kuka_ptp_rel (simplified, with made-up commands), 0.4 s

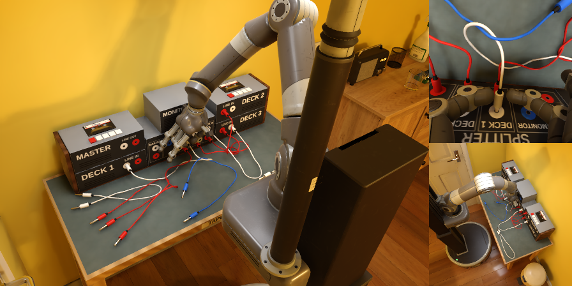R joints 34 44 39 115 -59 32 -63, 595 8 85, 18 7 -98, -9 99 5, 17, tips 0 -21 157, 30 101 173, 0 19 160, -30 101 173. Torso joints 804. Camera -363 570 996, 63 -45 -63, -55 -83 4

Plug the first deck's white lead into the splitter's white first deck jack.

PTP_REL {A1 0.24, A2 -0.90, A3 -0.20, A4 1.91, A5 -0.48, A6 -1.28, A7 1.52}
GRIP(18.9)
SET_index({index_x 0.0, index_y 13.8, index_z -10.2})
SET_ring({ring_x 0.0, ring_y 13.8, ring_z -10.3})
